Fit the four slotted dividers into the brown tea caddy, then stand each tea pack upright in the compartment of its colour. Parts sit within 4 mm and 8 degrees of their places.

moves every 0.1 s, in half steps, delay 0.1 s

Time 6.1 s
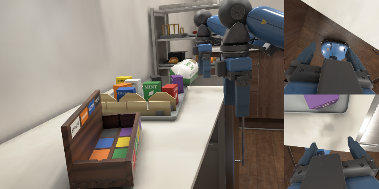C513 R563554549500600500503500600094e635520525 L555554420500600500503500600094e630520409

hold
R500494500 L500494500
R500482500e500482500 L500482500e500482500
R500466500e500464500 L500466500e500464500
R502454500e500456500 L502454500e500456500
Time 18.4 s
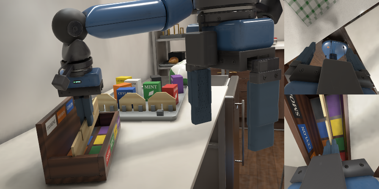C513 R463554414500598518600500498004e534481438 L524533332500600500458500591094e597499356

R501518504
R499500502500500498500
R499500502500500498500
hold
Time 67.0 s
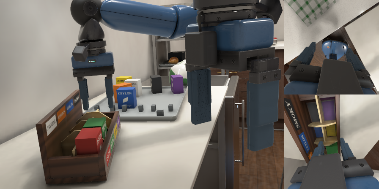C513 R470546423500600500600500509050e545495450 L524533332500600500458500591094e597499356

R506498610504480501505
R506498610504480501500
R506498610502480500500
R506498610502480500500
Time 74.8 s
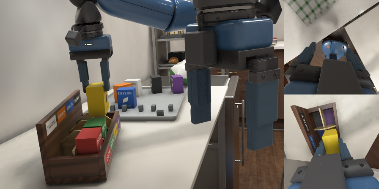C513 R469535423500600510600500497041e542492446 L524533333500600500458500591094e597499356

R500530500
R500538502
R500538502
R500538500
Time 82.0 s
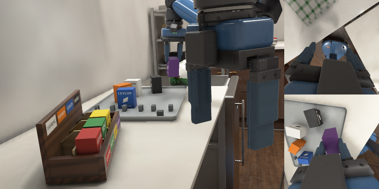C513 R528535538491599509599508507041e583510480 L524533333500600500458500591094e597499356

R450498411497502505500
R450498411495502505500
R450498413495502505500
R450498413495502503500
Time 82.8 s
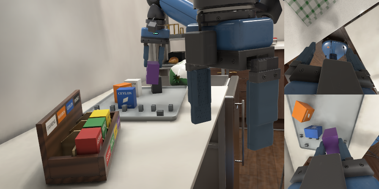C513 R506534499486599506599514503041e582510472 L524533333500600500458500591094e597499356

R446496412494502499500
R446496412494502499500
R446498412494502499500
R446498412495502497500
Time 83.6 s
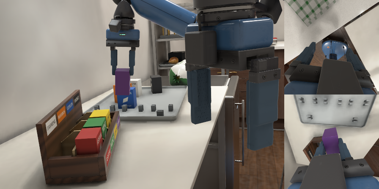C513 R482533459490600500600510499041e561505465 L524533333500600500458500591094e597499356

R448500420500500490500
R461510441500500490500
R478520468500500492500
R491514490
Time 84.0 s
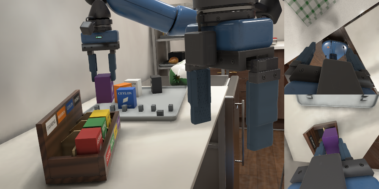C513 R471534442499600500600501498041e547497458 L524533332500600500458500591094e597499356

R500504498500500500500
hold
hold
R500512502
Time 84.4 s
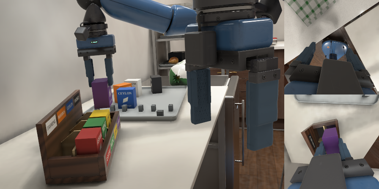C513 R470536441501600500600499498041e545496457 L524533333500600500458500591094e597499356

R500528502
R500538500
R500540500
R502540500
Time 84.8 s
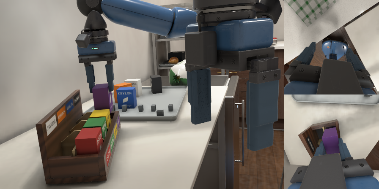C513 R470541441501600500600499498041e546497457 L524533332500600500458500591094e597499356

R502538501
R500536500
R500532500
R500524500
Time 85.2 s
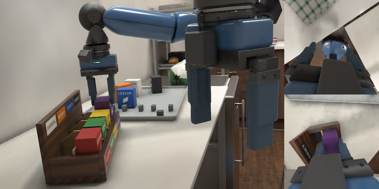C513 R470550441501600500600499498041e547498457 L524533333500600500458500591094e597499356

R500516500500500500509
R500508500
hold
hold
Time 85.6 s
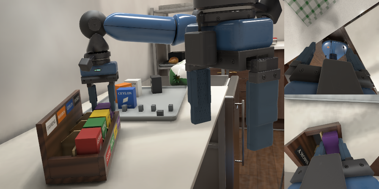C513 R470554441501600500600499498041e547498457 L524533333500600500458500591094e597499356

hold
hold
hold
hold
hold
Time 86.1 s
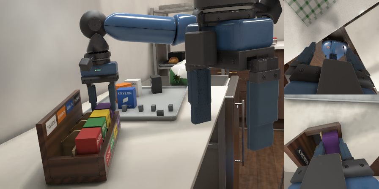C513 R470554441501600500600499498050e547498457 L524533333500600500458500591094e597499356

hold
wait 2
R501478504
R503460514500502500506
R507464546502504500500
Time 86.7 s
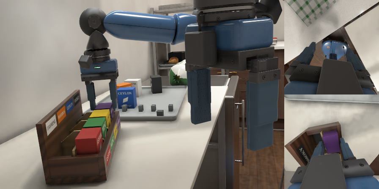C513 R470551441501600500600499498050e547498457 L524533332500600500458500591094e597499356

R513476579502508500511
R516486599502510500500
R517492603504510499504
R517496603504510499500
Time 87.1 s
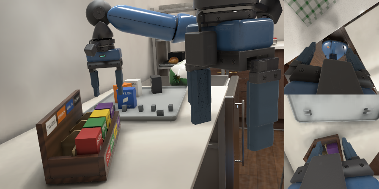C513 R472546459501600501600499491063e550500463 L524533332500600500458500591094e597499356

R517496603504510499503
R517496603504510499500
R516496601504510499500
R517496603504510499500
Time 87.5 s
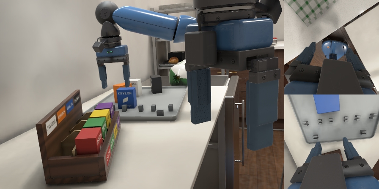C513 R475545479501600503599499485066e553501471 L524533333500600500458500591094e597499356

R515496603504510499503
R515496603504510499500
R517496603504510499500
R517494603504508499500
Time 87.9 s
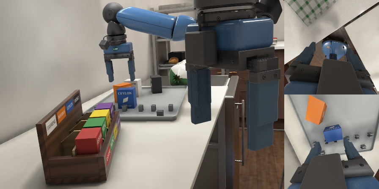C513 R479545505502600506597499476069e553501479 L524533333500600500458500591094e597499356

R514494602504508499504
R516496601504510499500
R516496601504510501500
R515498597504510501500
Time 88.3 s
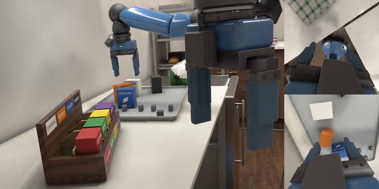C513 R482544525503600507595499470073e551498487 L524533333500600500458500591094e597499356

R513502589504510499500
R512512565502506500500
R507518537502502500503
R502512516
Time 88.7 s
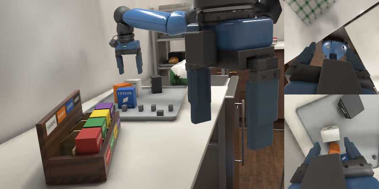C513 R485546545504600509593499464073e550494496 L524533333500600500458500591094e597499356

hold
hold
hold
hold
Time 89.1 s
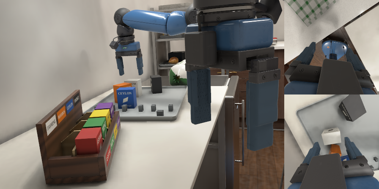C513 R485547546504599510593499464076e549494497 L524533332500600500458500591094e597499356

hold
R500516500500502502500
R502530500
R502530500500502500500
R500524500
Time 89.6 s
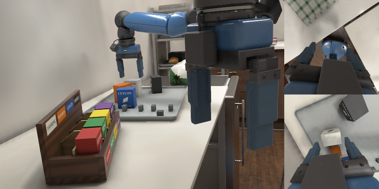C513 R485550546504599510593500463076e550494497 L524533333500600500458500591094e597499356

R500514500
hold
hold
R500498500500500500482
R500500500
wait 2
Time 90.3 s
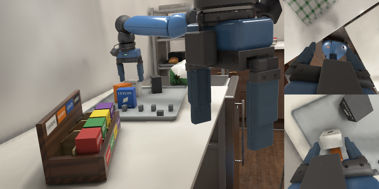C513 R485553546504599510593500462076e550494497 L524533333500600500458500591094e597499356

hold
hold
hold
hold
R502478500
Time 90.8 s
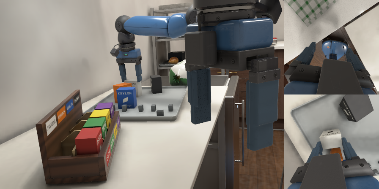C513 R485554546504599510593500462060e550494497 L524533333500600500458500591094e597499356

R502454500
R500432500
R499420496500498500500
R496422476498492500500
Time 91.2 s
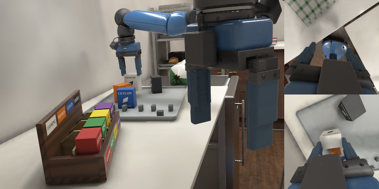C513 R485545546504599510593500462060e550494497 L524533333500600500458500591094e597499356

R492434450498484500500
R490458424500474500500
R487482404500466502500
R487494394501464504500
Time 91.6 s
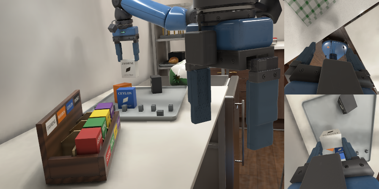C513 R484530536502599510597501474060e549495493 L524533333500600500458500591094e597499356

R489498394501464504500
R487500394501462504500
R487500396501462504500
R485498397501464504500
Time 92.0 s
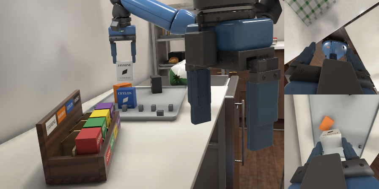C513 R481530512496599511600504503060e554501482 L524533332500600500458500591094e597499356

R485498397500464502500
R483498397500464500500
R483500397500462500500
R483500397500462500500
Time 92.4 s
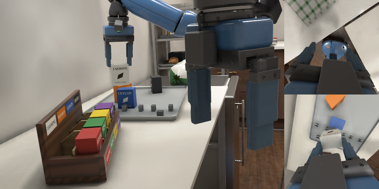C513 R478529489491599510595505531060e556503473 L524533333500600500458500591094e597499356

R483498397500464498500
R482496397501464496500
R482498397501464496500
R479498396499464496500
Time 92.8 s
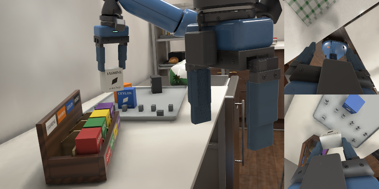C513 R474529466490599508582503557060e553502465 L524533333500600500458500591094e597499356

R479498396499464496500
R482496397499464496500
R482496397499464496500
R482496397500464498500
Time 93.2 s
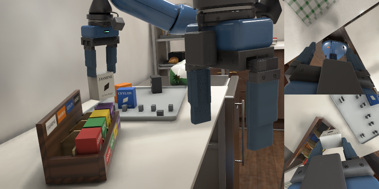C513 R469529443492599506564501577060e548498456 L524533333500600500458500591094e597499356

R482498399500466500500
R482498399500466500500
R482496397499464502500
R483496397499464502500
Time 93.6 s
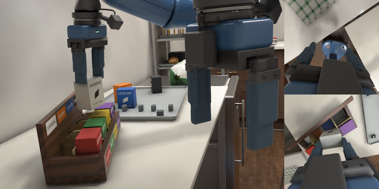C513 R465529420492600504540499592060e542492446 L524533333500600500458500591094e597499356

R484498399498464500500
R481500404500466500500
R481504412500470502500
R483512436499478502500
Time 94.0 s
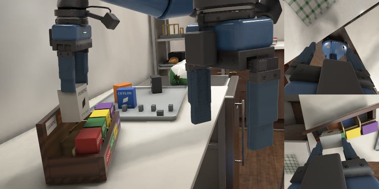C513 R461529397490600502514500599060e536482435 L524533333500600500458500591094e597499356

R487520464498486500500
R493514487
hold
hold
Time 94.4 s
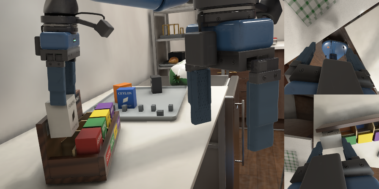C513 R459532387490599500502500600060e533475429 L524533332500600500458500591094e597499356

hold
R498510500500500502500
R494524501
R494534499
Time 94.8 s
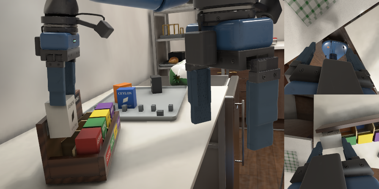C513 R458533388489599500502500600060e533476429 L524533333500600500458500591094e597499356

R496540501
R500542500
R502542500
R502540500
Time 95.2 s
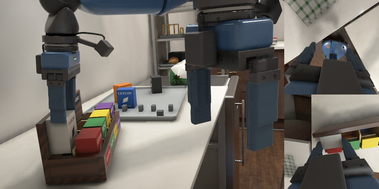C513 R457542388489599500502500600060e532474429 L524533332500600500458500591094e597499356

R502536501
R502528500
R500520500500500500509
hold
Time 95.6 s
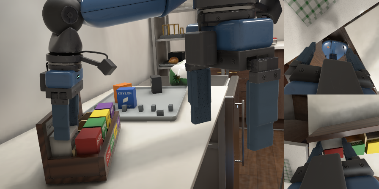C513 R458550388489599500502500600060e530472428 L524533332500600500458500591094e597499356

hold
hold
hold
hold
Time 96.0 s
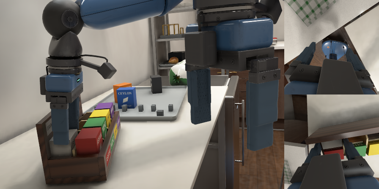C513 R458551388489599500502500600069e530471428 L524533333500600500458500591094e597499356

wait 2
R502486510500496500500
R506472525500492500500
R512474557501482498500
R519482586501472498503
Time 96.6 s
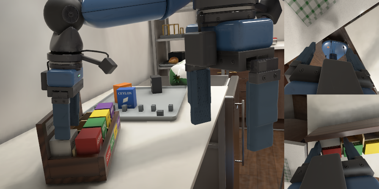C513 R458549389489599500500500600069e533476430 L524533332500600500458500591094e597499356

R522490600501468498500
R521496604503466497500
R520498602503464495500
R522498602503464495500
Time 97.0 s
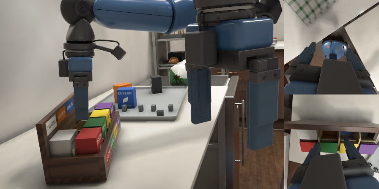C513 R462545408490600499479499598072e541490443 L524533333500600500458500591094e597499356

R522498602501466498500
R520498602501466498500
R520496602501466498500
R522496602503466497503
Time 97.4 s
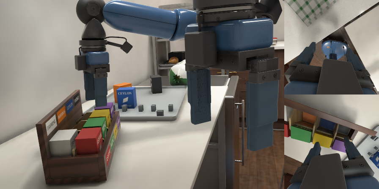C513 R467545433493600498450499587072e547497455 L524533332500600500458500591094e597499356

R522498602503466497500
R520498602501466498500
R520498602501466498500
R520496600503466497500
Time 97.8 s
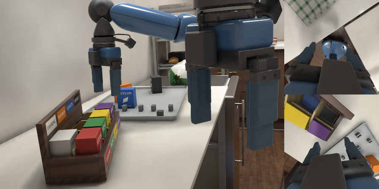C513 R471544456496600497429499571075e552501464 L524533333500600500458500591094e597499356

R522496600503466497500
R520496600504466499500
R520498600504466499500
R520498602503466497500
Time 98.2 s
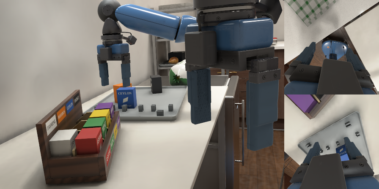C513 R476544478498600498413499550075e555502472 L524533333500600500458500591094e597499356

R519500596503466497500
R519504588502470500500
R513512563502478500500
R507518537502488500500
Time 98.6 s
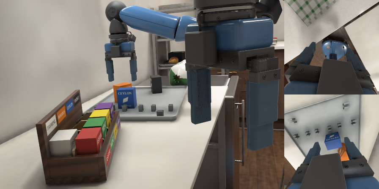C513 R480544500499600499404500527075e556502479 L524533333500600500458500591094e597499356

R502514516502494500500
hold
hold
hold
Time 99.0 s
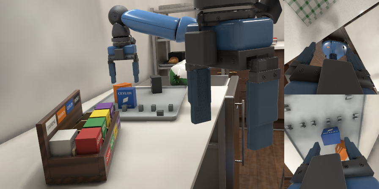C513 R481547505500600500402500521075e556502480 L524533333500600500458500591094e597499356

R501514498
R501528498
R502532500
R500526500500500500483
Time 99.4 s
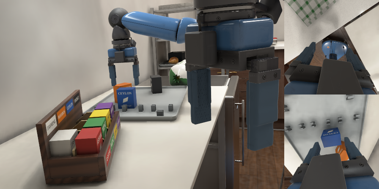C513 R481550505500600500402500521075e556502480 L524533333500600500458500591094e597499356

R502516500
hold
hold
hold
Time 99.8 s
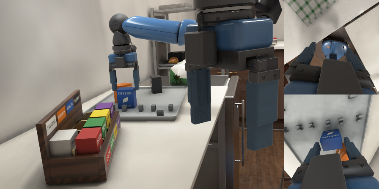C513 R481554505500600500402500521067e557502480 L524533333500600500458500591094e597499356

R500500500
hold
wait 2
R500476500500500502500
R502452500
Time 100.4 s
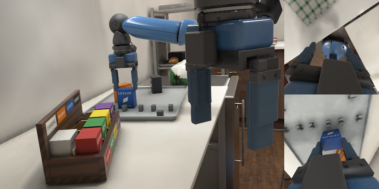C513 R481554505500600500402500521060e557502480 L524533333500600500458500591094e597499356

R503430497501500504500
R502418491502504508500
R495426464502516510500
R488444435500530508500
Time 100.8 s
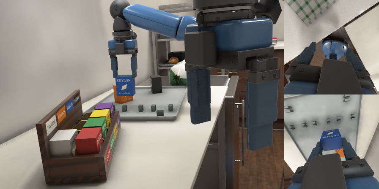C513 R481540504496600501403496522060e557503479 L524533333500600500458500591094e597499356

R479466412497542505500
R472486400494550501500
R469494396494552499500
R469496396494552499500
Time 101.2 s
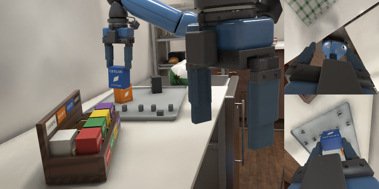C513 R477531486492600501414492550060e555502473 L524533333500600500458500591094e597499356

R469494396495552497500
R469494396495552495500
R466494395497552495500
R465494395499552494500
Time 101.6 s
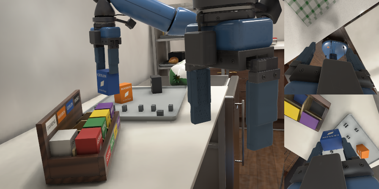C513 R470530462495600501440496580060e548499465 L524533333500600500458500591094e597499356

R465494395499552494500
R467494397497550497500
R470496400498550499500
R472500408500546500500
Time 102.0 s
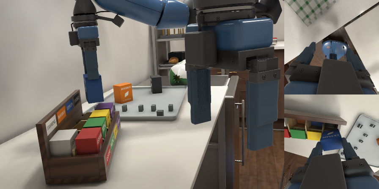C513 R463529439500600501475499597060e538491455 L524533332500600500458500591094e597499356

R478510433500534500500
R485518463498520500500
R492514485499508502500
hold
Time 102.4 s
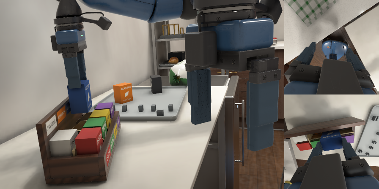C513 R458531424501600501500499600060e532484447 L524533332500600500458500591094e597499356

hold
R500498502
R500500500
R496510501
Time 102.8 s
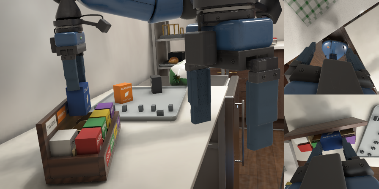C513 R457532423500600501502499600060e533484447 L524533333500600500458500591094e597499356

R494522501
R496534501
R498540500
R500542502
